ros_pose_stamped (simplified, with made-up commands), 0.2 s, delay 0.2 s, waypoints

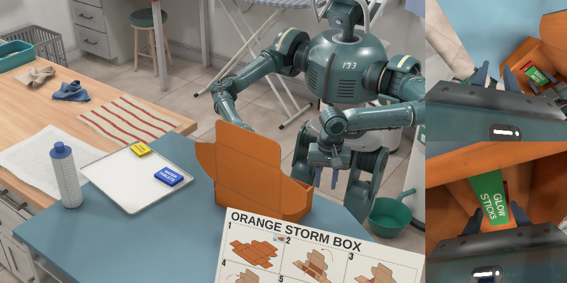R 542 -14 37, 0 27 -96, -100 0 0, 61. L 517 212 172, 0 -1 -100, 45 -89 1, 32. Base. Camera 1574 720 1086, -63 -55 -55, -64 77 -4
right_pose: {position: {x: 0.5422, y: -0.0139, z: 0.0368}, orientation: {x: -0.700, y: 0.701, z: 0.096, w: 0.094}}
right_gripper: {position: 0.0611}
left_pose: {position: {x: 0.5171, y: 0.2123, z: 0.1719}, orientation: {x: 0.973, y: 0.231, z: 0.001, w: 0.004}}
left_gripper: {position: 0.0322}
base: {forward: 0.0000, left: 0.0000, turn_left: 0.000}

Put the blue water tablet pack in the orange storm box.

right_pose: {position: {x: 0.5380, y: -0.0186, z: 0.0976}, orientation: {x: -0.697, y: 0.704, z: 0.094, w: 0.096}}
left_pose: {position: {x: 0.5169, y: 0.2118, z: 0.1716}, orientation: {x: 0.973, y: 0.231, z: 0.001, w: 0.004}}
base: {forward: 0.0000, left: -0.0003, turn_left: -0.001}
